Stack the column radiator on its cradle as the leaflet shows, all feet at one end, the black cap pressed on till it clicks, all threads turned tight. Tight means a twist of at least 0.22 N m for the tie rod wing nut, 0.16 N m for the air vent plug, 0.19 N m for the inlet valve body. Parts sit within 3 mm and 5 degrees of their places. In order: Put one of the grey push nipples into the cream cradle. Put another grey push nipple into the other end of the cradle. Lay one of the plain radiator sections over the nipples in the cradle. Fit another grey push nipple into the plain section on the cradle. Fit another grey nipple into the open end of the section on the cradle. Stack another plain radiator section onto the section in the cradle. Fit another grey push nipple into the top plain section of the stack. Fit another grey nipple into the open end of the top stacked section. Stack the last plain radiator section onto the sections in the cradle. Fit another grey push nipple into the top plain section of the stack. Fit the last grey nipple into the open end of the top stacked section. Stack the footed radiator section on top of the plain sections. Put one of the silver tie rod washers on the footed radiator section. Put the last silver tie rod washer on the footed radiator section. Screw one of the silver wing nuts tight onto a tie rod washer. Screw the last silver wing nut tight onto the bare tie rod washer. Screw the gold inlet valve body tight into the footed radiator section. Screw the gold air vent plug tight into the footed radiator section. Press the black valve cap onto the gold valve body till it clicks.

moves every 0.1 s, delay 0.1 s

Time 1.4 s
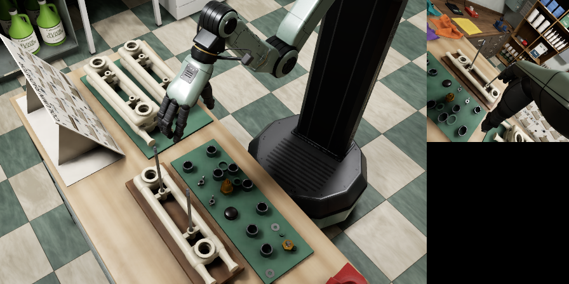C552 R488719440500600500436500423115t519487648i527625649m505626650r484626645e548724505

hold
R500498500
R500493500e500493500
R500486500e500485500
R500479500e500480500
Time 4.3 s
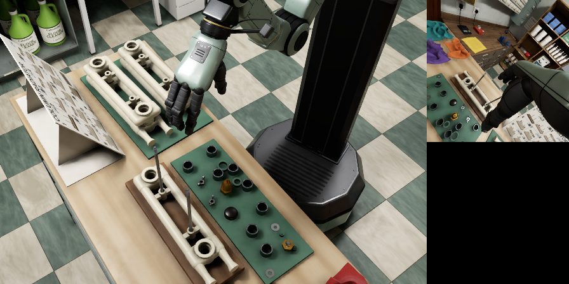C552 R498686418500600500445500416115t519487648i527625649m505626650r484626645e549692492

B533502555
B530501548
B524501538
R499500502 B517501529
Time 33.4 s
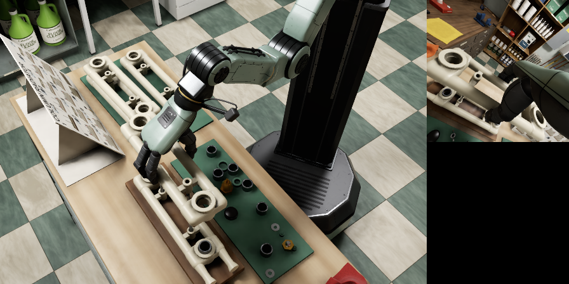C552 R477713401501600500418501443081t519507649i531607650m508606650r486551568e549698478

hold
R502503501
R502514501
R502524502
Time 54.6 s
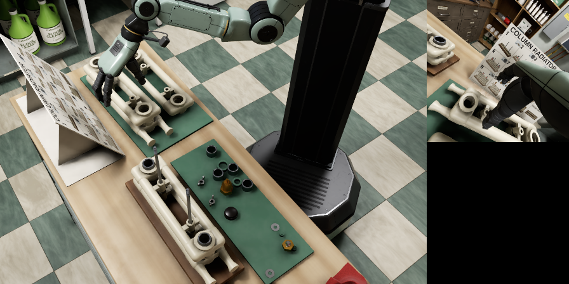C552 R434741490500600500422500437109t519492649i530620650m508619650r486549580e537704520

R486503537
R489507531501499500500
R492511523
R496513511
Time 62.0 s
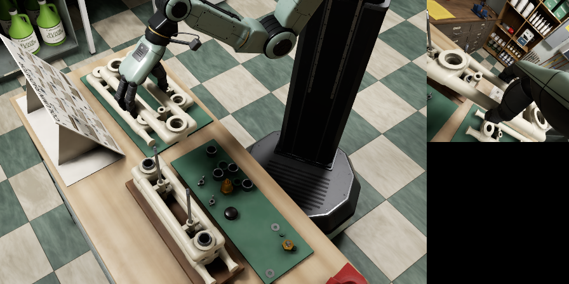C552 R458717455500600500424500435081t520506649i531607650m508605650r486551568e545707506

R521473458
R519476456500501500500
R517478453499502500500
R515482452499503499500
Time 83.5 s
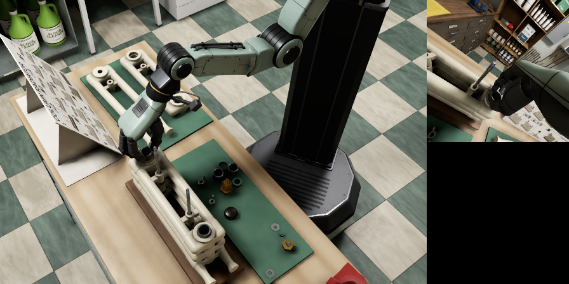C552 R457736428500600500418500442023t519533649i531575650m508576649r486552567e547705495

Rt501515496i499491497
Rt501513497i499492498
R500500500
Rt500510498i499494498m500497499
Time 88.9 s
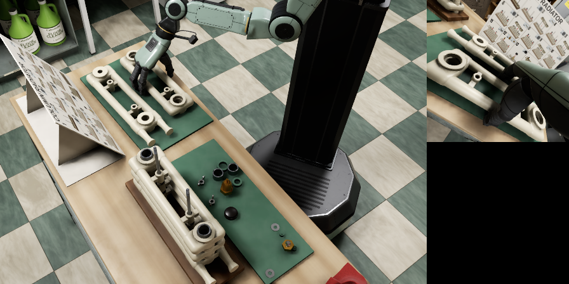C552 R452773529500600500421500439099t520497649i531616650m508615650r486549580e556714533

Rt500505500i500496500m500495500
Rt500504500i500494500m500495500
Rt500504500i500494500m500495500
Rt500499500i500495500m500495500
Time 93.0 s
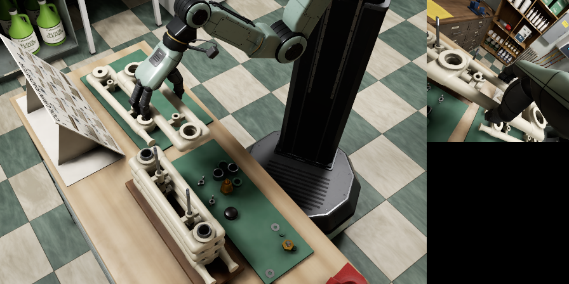C552 R468718451501600500419501441082t520506649i531608650m508607650r486551568e552710506

R510472458
R509473457
R508475456499501501500
R508478455
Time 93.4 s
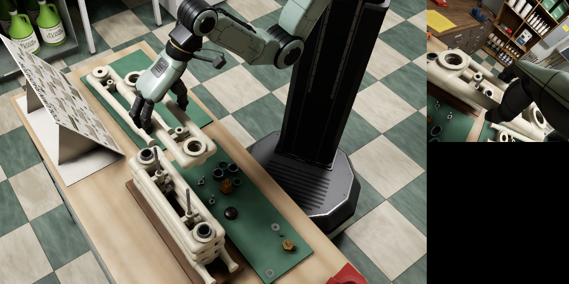C552 R471708432501600500419500442082t520506649i531608650m508607650r486551568e548705495

R508482454
R508485454499501500500
R508489456
R507494463
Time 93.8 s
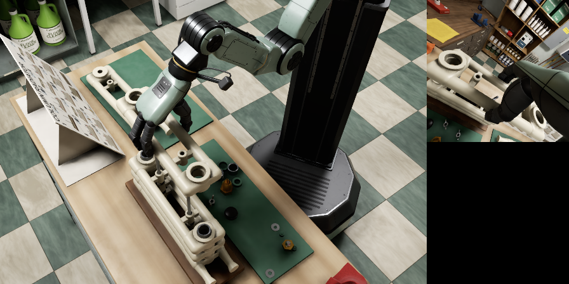C552 R475704411501600500418501443082t520506649i531608650m508607650r486551568e546699482

R506500472
R503505485
R502506496
R501502502
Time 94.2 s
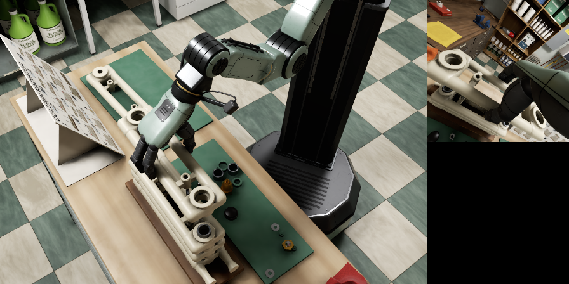C552 R476708400501600500418501443082t520506649i531608650m508607650r486551568e547696476

hold
hold
hold
hold
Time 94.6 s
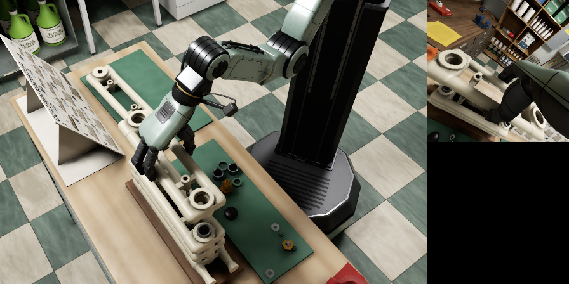C552 R476709400501600499418500443082t520506649i531608650m508607650r486551568e548696477

R501493502
R501492503
R502491504
hold
R502493502
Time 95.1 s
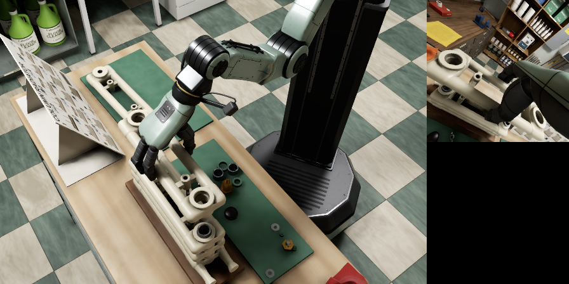C552 R476708401501600499418500443082t520506649i531608650m508607650r486551568e548696477

R502494501501500500500
hold
hold
R502495502
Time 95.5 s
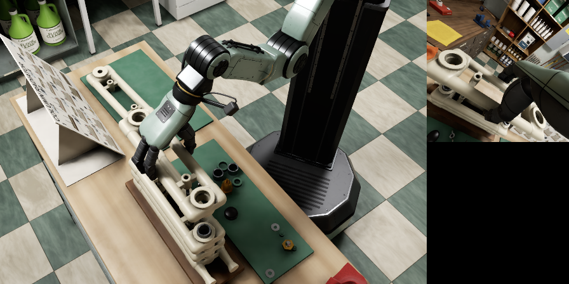C552 R477708401501600500418501443082t520506649i531608650m508607650r486551568e548696476

R502498502
R502500501
R502500501
R502500501
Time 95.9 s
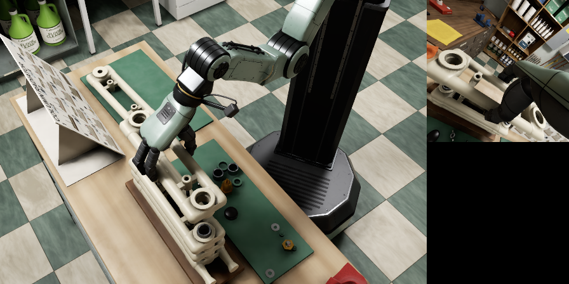C552 R477710401501600500418501443082t520506649i531608650m508607650r486551568e548697477

R501500501
R501497501
R501494502
hold
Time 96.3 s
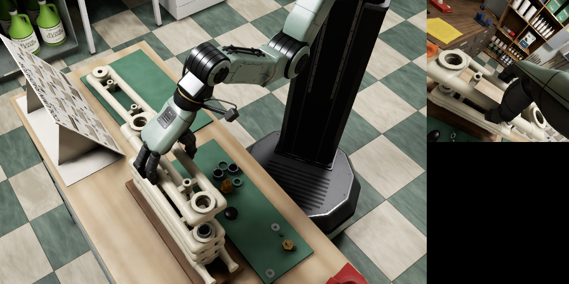C552 R477713401501600500418501443082t520506649i531608650m508607650r486551568e549698478

hold
R501504501
R501515501
R502526502
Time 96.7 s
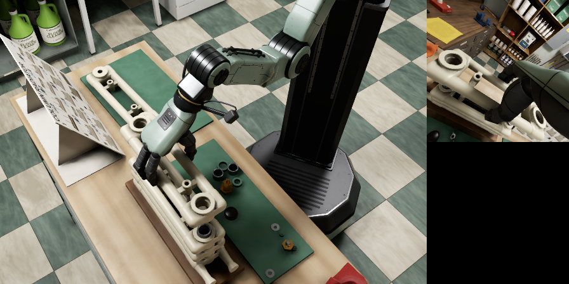C552 R477716401501600500418501443082t520506649i531608650m508607650r486551568e549698478

R501529502
R501528502
R501521502
R501512502
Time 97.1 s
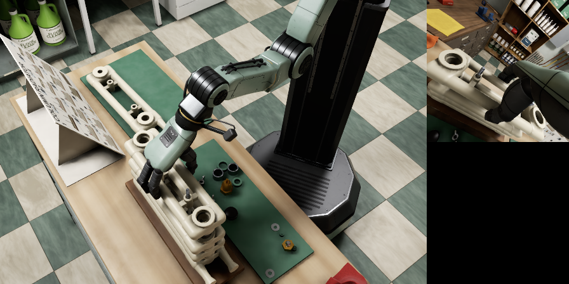C552 R477730401501600500418501443082t520506649i531608650m508607650r486551568e552702482

R501506502
R501504501
R501503501
R501499502
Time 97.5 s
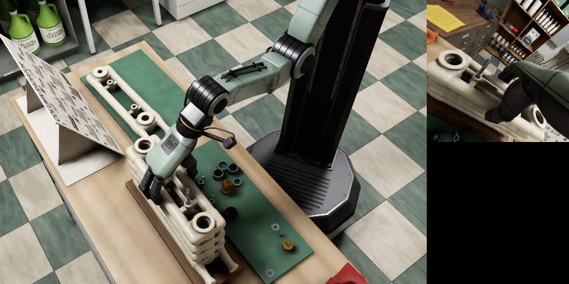C552 R477737401501600500418501443082t520506649i531608650m508607650r486551568e554703483

hold
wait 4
R501495501
R501500501t501526498i499487500m500487498
Rt500504500i500498500m500498500
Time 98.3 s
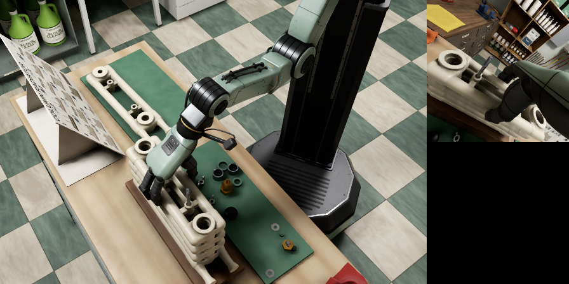C552 R477737401501600500418500443082t520506649i531608650m508607650r486551568e554704484

Rt501500500i500501500m500501500
Rt500499500
Ri500500501m500501500
Rt500500501i500501500
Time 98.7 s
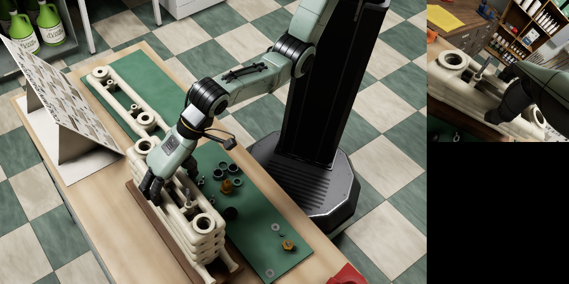C552 R477737401500600500418500443087t520503649i531610650m508609650r486551568e554703484

Rt500497500i500503500m500504500
R501500501t500492500i500507500m500508500r500498505
Rt500491500i499509500m500510500r500499506
Rt500494500i500505500m500505500r500499506
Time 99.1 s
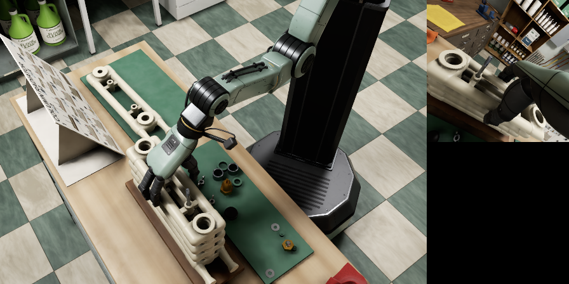C552 R477737401501600500418500443099t520498649i531617650m508615650r486550571e554704484

Ri499500500r500499506
Ri500498500m500499500r500499505
R500498500i500498500r500499504
R500492500
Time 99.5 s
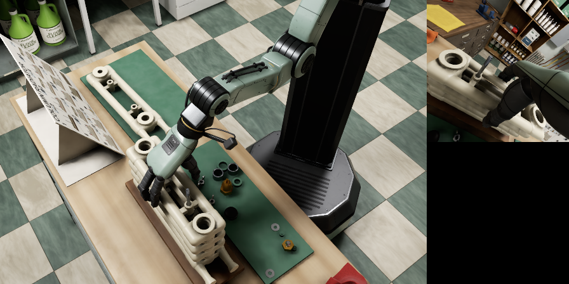C552 R477737401501600500418500443105t520494649i531618650m508618650r486549578e554704484

R500485500
R500479500r500500501
R501477500t500502500i500498500m500498500
R502478501500501500500t500505500i500494500m500495500
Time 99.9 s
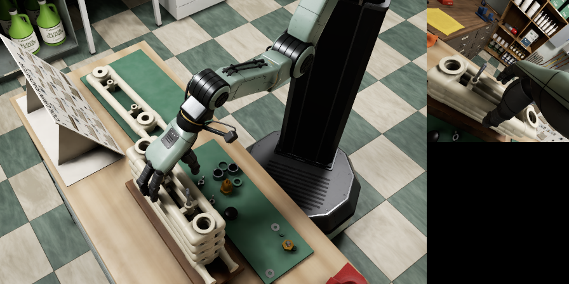C552 R477730401500600499418500443104t520494649i531617650m508618650r487548580e553703483

R507481504500504501500t500508500i500491500m500492500
R515484510500509501500t499510500i500490500m500490500
R523489517500513500500t499510500i500490500m500489500
R527494522500515500500t500510500i500490500m500489500
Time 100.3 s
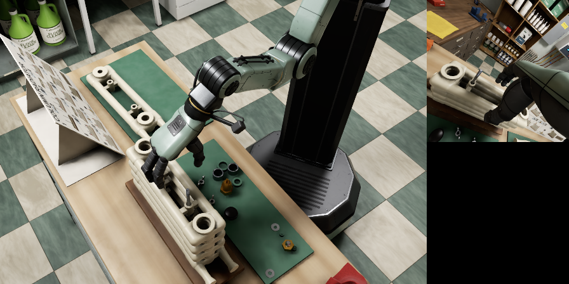C552 R482722404499600499413499451084t520504649i531606650m508608650r486548580e555703482

R527499525501517501500t500509500i500489500m500489500
R526503526501518501500t500509500i500489500m500489500
R524507525501518500500t500509500i500490500m500489500
R521513524501518499500t500509500i500495500m500494500
